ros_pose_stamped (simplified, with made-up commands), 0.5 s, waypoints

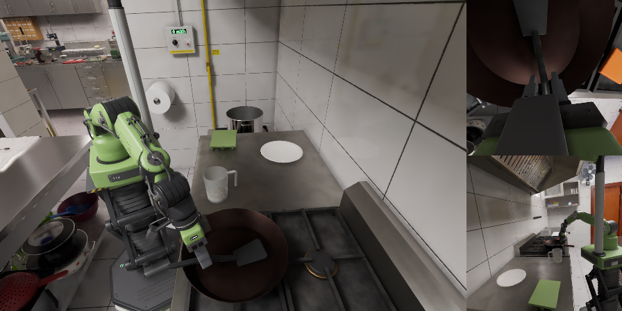R 600 163 107, 26 15 -95, 97 -6 25, 30. Camera 986 81 672, -76 36 -54, 45 89 -4
pose: {position: {x: 0.6004, y: 0.1632, z: 0.1070}, orientation: {x: 0.712, y: 0.686, z: 0.146, w: 0.036}}
gripper: {position: 0.0298}

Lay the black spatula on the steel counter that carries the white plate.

pose: {position: {x: 0.6011, y: 0.1643, z: 0.1038}, orientation: {x: 0.712, y: 0.686, z: 0.147, w: 0.037}}
gripper: {position: 0.0000}
